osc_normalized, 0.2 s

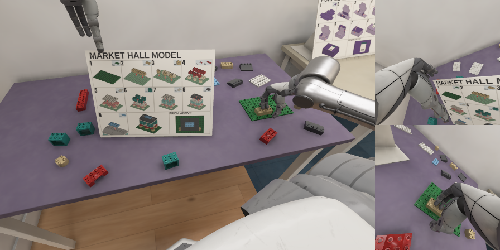R 368 -589 46, -10 2 -99, 95 -28 -10, 42, tips 14 22 134, 26 82 136, 7 79 134, -11 44 71. L 679 -102 324, 0 0 -100, -100 0 0, 104, tips 9 10 133, 25 -112 135, 6 -113 135, -11 -113 131. Base. Camera 116 -41 535, 56 -36 -75, -54 -84 0

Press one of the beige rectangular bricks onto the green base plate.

[-0.027, 0.007, 0.060, 0.000, 0.000, 0.000, -0.09, 0.000, 0.000, 0.000, 0.000, 0.000, 0.000, 0.000, 0.000, 0.000, 0.000, 0.000, 0.000, 0.001, -0.005, -0.001, 0.000, 0.000, 0.000, -1.00, 0.000, 0.000, 0.000, 0.000, 0.000, 0.000, 0.000, 0.000, 0.000, 0.000, 0.000, 0.000, 0.000, 0.000, 0.000]
